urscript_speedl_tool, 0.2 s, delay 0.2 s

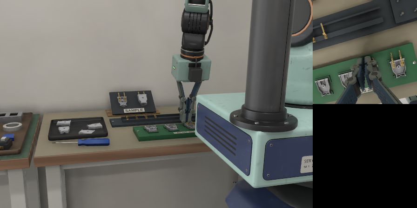R 89 287 985, -5 98 20, 97 0 23, 3. Base. Camera 1179, 0 25 97, 100 -1 0

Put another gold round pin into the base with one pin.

speedl(in_tool([0.000, 0.000, 0.000, 0.00, 0.00, 0.00]), a=5)
rq_move(255)
set_base([0.000, 0.000, 0.00])
